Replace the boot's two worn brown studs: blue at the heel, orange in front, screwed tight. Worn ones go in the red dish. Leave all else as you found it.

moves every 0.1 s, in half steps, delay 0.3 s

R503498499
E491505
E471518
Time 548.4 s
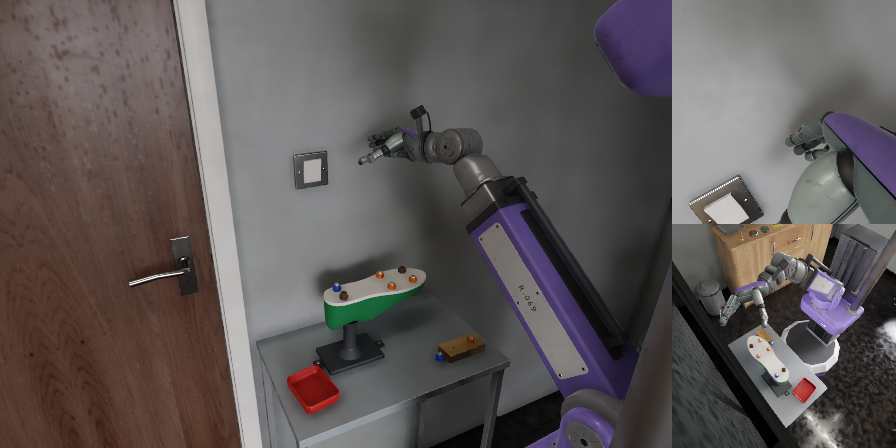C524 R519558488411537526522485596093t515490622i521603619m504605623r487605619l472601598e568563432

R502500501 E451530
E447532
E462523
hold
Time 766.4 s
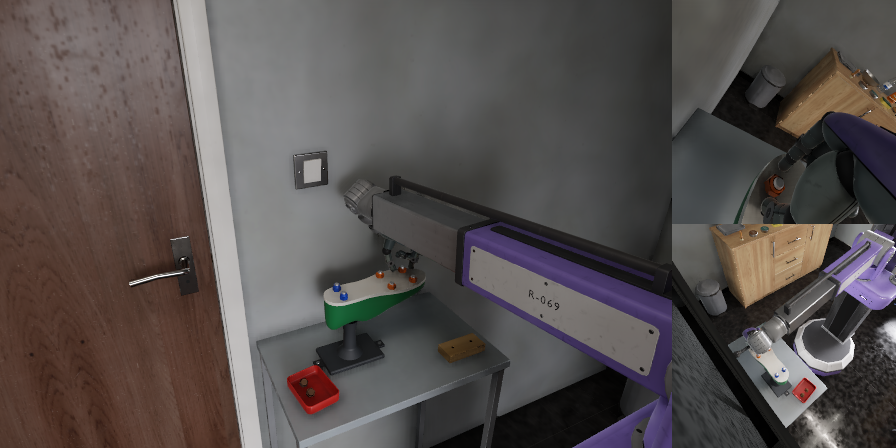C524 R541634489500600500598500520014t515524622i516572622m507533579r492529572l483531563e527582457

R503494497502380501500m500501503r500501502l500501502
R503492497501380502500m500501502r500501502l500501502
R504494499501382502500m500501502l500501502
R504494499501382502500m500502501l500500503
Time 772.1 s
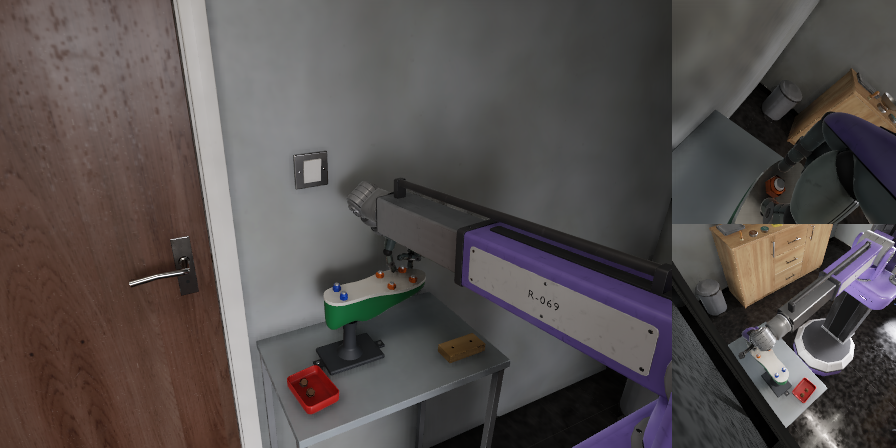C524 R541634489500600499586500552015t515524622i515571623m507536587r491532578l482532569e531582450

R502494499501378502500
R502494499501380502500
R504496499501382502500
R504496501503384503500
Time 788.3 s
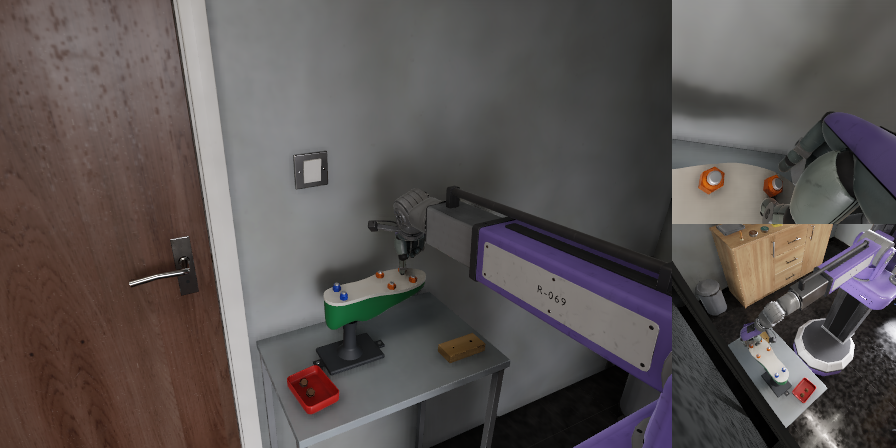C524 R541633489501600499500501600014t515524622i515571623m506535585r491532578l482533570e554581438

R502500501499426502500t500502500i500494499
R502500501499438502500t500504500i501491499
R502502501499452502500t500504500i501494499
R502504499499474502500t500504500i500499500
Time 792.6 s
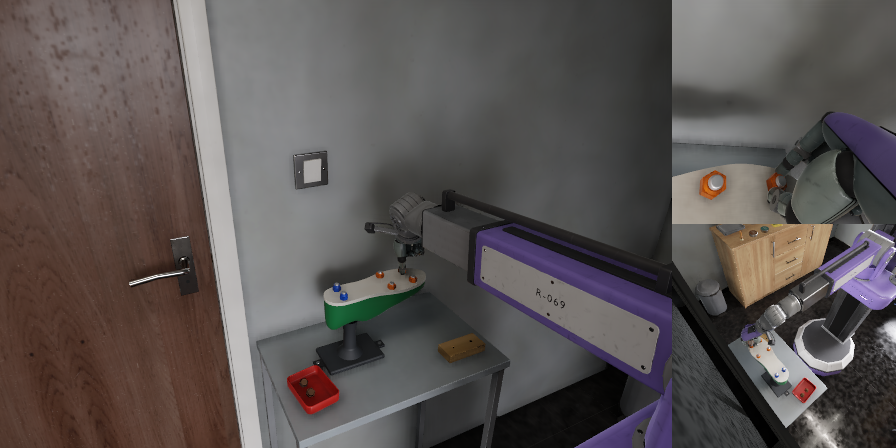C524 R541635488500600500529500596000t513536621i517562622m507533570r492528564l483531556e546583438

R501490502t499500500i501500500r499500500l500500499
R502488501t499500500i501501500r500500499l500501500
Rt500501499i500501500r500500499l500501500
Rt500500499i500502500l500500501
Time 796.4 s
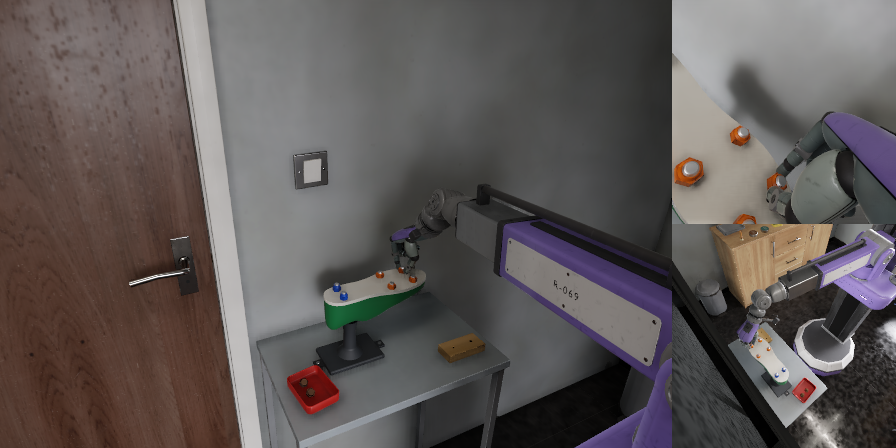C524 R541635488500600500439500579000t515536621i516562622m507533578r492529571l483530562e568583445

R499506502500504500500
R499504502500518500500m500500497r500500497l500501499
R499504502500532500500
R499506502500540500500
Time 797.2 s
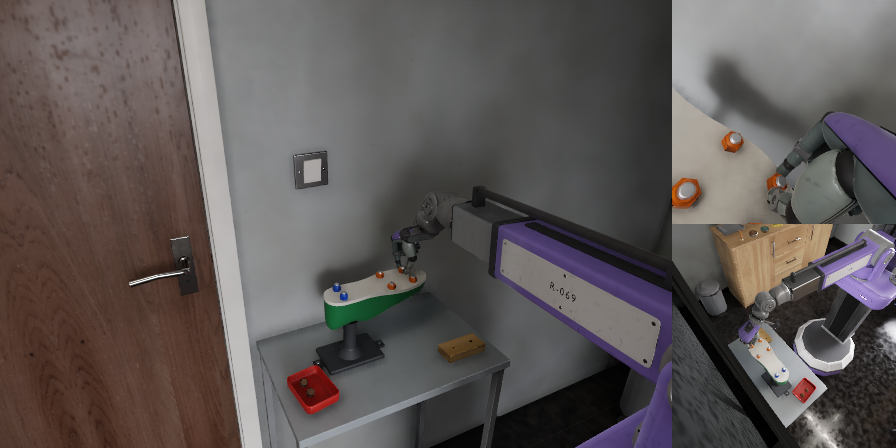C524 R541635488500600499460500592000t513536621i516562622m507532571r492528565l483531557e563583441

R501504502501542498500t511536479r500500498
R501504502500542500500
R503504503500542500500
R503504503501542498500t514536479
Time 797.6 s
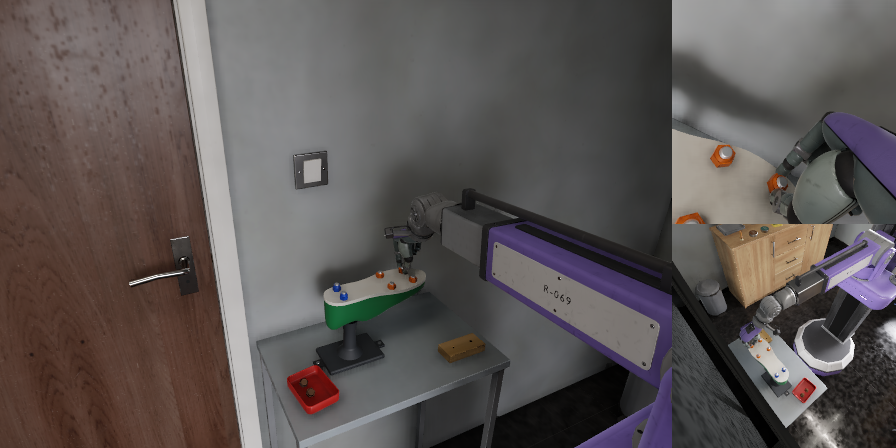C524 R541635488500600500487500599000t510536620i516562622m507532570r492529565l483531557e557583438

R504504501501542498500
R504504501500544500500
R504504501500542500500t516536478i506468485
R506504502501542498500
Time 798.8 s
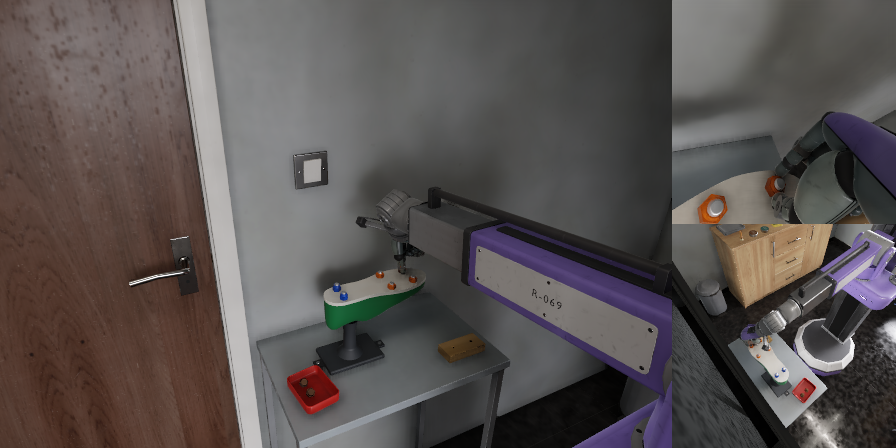C524 R541634489500600500546500589000t508534621i517563622m507532570r492528565l483531557e543581440

Rt505490501i499509501m500502511r499502509l499500509
Rt505493501i499506500m500502508l499500506
R502498499m500501505r499502507l500501509
R502486499t502499500i500500499m500501506r500501505l500501507
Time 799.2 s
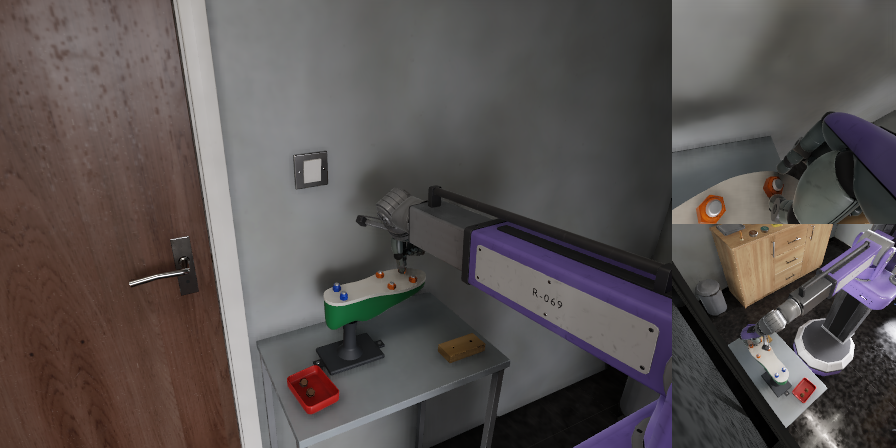C524 R541633489500600500546500589009t511528621i516571623m507532574r492529569l483531560e543581440

R502468499t501499500r500501503l500501506
R503444495507500504500t501496500i500503500
R507422487517500507500m499501503
R512420478526500511500t500494500i499506500m499501502
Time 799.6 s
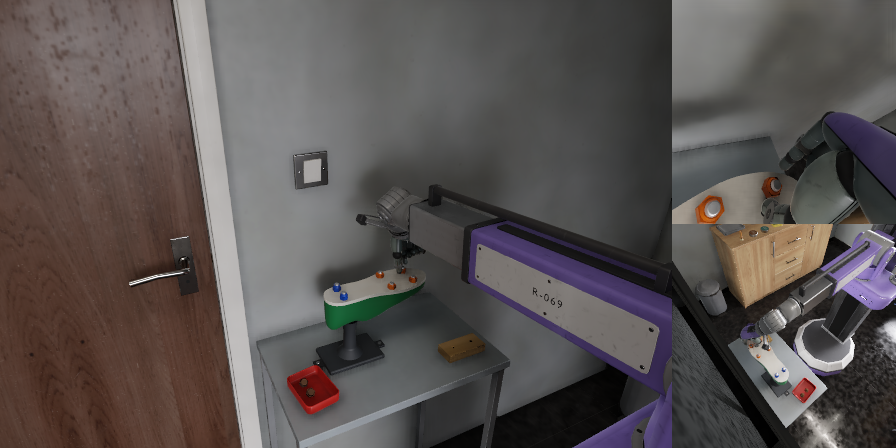C524 R541631489500600500546500589014t515524622i516573622m507534583r492531578l482532569e543579440

R513430473533500515500t500492500i499508500m500501502
R514442471537500516500t500490500i500510500m500501501
R513446473537500516500t500489500i500511499m500501501
R511454476531500515500t500488500i500510498
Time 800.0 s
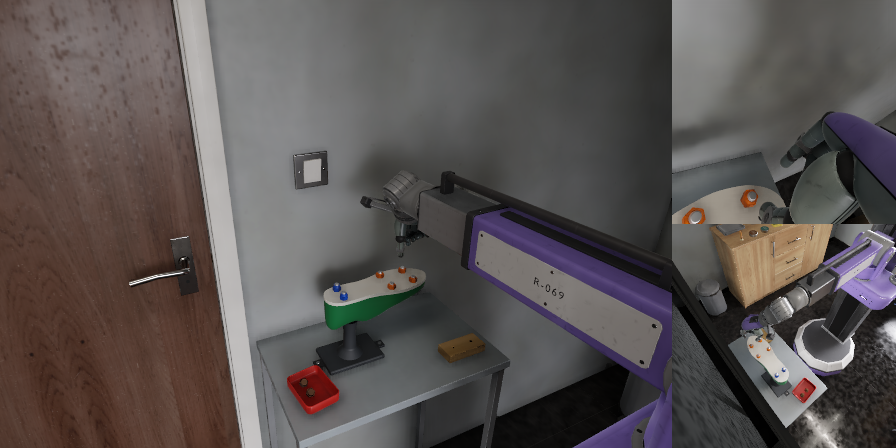C524 R542616486493599516546489588025t515518622i515579623m506535586r492531578l482532570e547571429

R507466481524500511500t500488500i500510498
R505480489515500506500t500489500i500510498
Rt500489500i500510497
Rt500490500
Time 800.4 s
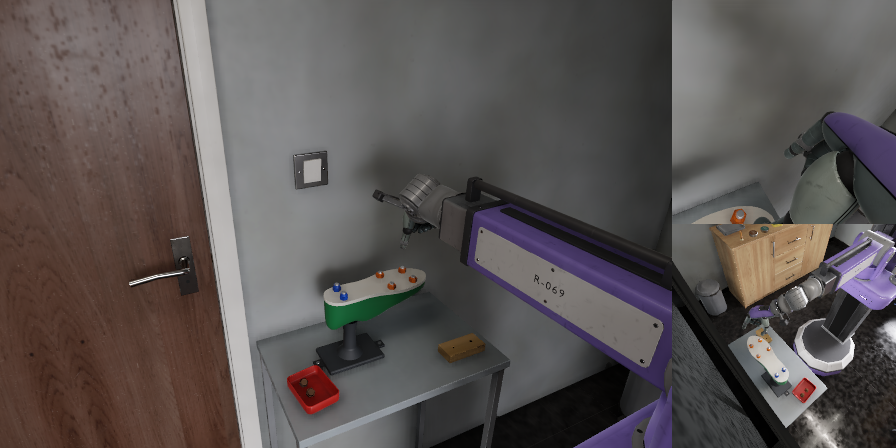C524 R544607482485592536548475584046t515503622i515593622m506536587r492531578l482532570e553569416

hold
hold
hold
hold
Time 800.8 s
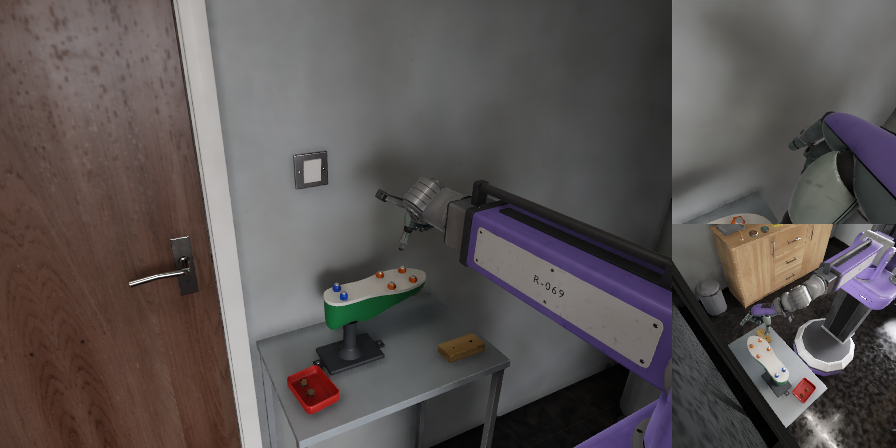C524 R544606481484591539548473583063t515491622i515602619m506536587r492531578l482532570e554570415

R502500501
hold
hold
hold
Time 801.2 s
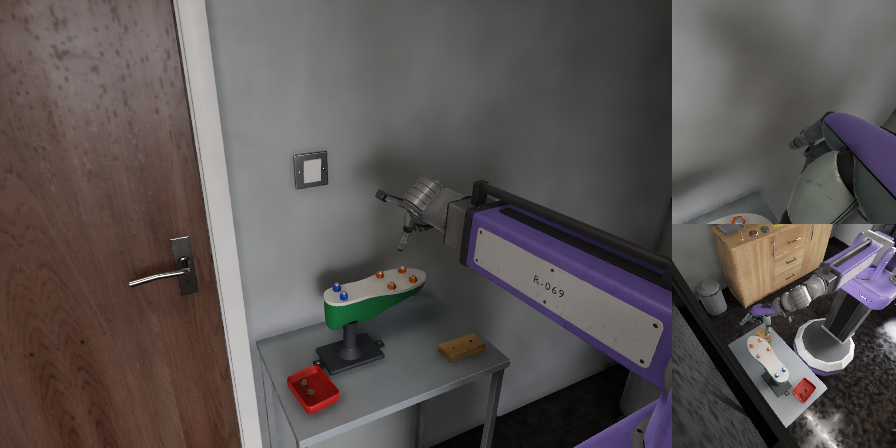C524 R544606481484591539548473583065t515490622i515603619m506536587r492531578l482532570e554570415

hold
hold
hold
hold
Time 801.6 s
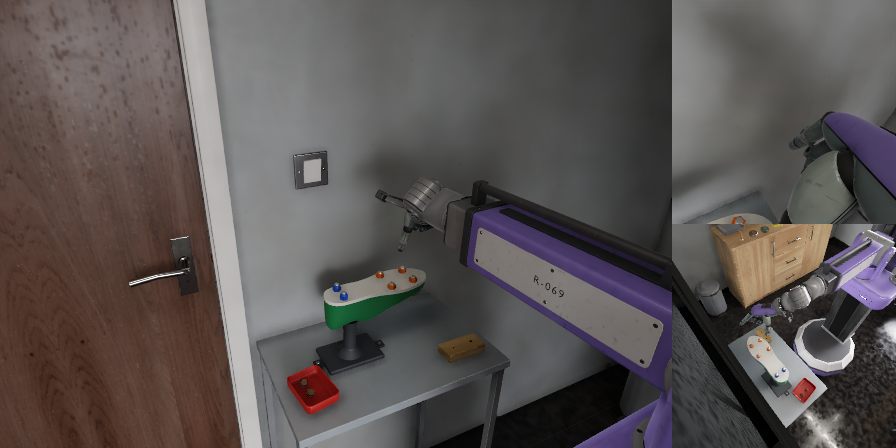C524 R544606482484591539548473583065t515490622i515603619m506536587r492531578l482532570e554570415

done
